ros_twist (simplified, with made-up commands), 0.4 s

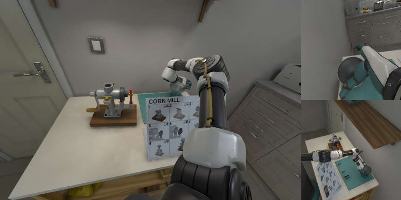R 365 -822 148, 38 -62 -69, -85 -52 0, 96, tips 15 -36 106, 21 130 107, 4 130 108, -13 131 105, -30 124 85. Base. Head -52 34. Camera 99 -76 549, 45 -64 -62, -78 -62 8

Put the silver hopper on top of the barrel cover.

twist: {linear: {x: 0.001, y: 0.003, z: -0.073}, angular: {x: 0.00, y: 0.00, z: 0.00}}
gripper: {position: 0.096}
thumb: {thumb_x: 0.000, thumb_y: 0.000, thumb_z: 0.000}
index: {index_x: 0.000, index_y: 0.000, index_z: 0.000}
middle: {middle_x: 0.000, middle_y: 0.000, middle_z: 0.000}
ring: {ring_x: 0.000, ring_y: 0.000, ring_z: 0.000}
little: {little_x: 0.000, little_y: 0.000, little_z: 0.000}
cmd_vel: {linear: {x: 0.000, y: 0.000}, angular: {z: 0.000}}
head: {pan: 0.00, tilt: 0.00}
